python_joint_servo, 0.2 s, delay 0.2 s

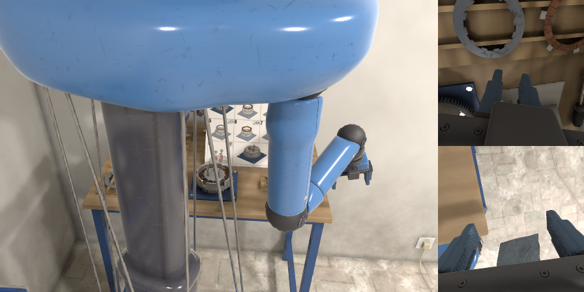R joints 18 -3 110 0 -86 140, 476 -344 133, 35 -11 -93, 34 -91 23, 94. L joints 11 9 94 1 -92 85, 521 299 104, 18 1 -98, 98 11 18, 25. Torso joints 830. Base. Camera -590 -348 920, 76 33 -56, 41 -91 1
right.servo_j([0.314, -0.044, 1.922, 0.003, -1.506, 2.436])
right.gripper.move(0.094)
left.servo_j([0.199, 0.154, 1.632, 0.025, -1.611, 1.484])
left.gripper.move(0.025)
torso.move(0.830)
base.move(0.000, 0.000, 0.000)

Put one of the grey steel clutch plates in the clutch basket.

right.servo_j([0.317, -0.046, 1.924, 0.004, -1.507, 2.434])
left.servo_j([0.296, 0.341, 1.278, 0.002, -1.616, 1.701])
